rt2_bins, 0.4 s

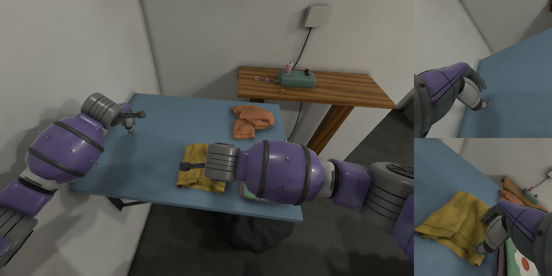R 470 26 41, 0 0 -100, 100 1 0, 60, tips 15 9 124, 21 84 126, 4 84 125, -12 84 121. L 581 345 83, 13 6 -99, -90 -41 -14, 27, tips 15 -26 124, 21 -68 125, 4 -68 125, -13 -68 122. Base. Head 8 48. Camera 152 11 544, 66 9 -74, 14 -99 0

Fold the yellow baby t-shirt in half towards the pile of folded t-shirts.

0 128 128 115 128 128 128 96 128 128 128 128 128 128 128 128 128 128 128 128 128 128 128 128 128 128 184 128 128 128 128 128 128 128 128 128 128 128 128 128 128 128 128 128
